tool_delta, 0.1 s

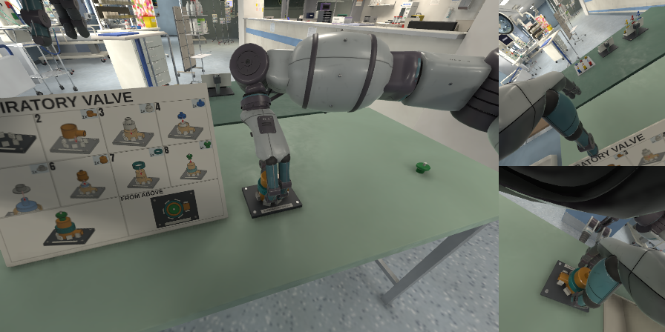R 49 321 349, 0 100 0, 19 0 -98, 63, tips 21 16 153, 34 100 155, 9 99 155. L -339 25 430, -1 100 0, 27 0 -96, 119, tips 21 14 152, 30 -130 154, 6 -130 154. Base. Camera 380, 0 62 79, 100 0 0

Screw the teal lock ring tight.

R500500500500501500497t500503500i500497500m500497500 L500500500 B500500500
